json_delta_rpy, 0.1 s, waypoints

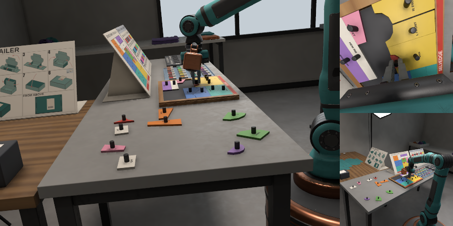R 564 -117 38, 0 0 -100, -99 -16 0, 11. Camera 378 1248 331, 21 -93 -30, -98 -19 -9

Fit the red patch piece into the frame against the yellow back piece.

{"arm": {"position": {"x": -2.1, "y": -1.1, "z": -2.5}, "rotation": {"roll": -0.1, "pitch": -0.1, "yaw": -0.7}, "grip": 0.07}}
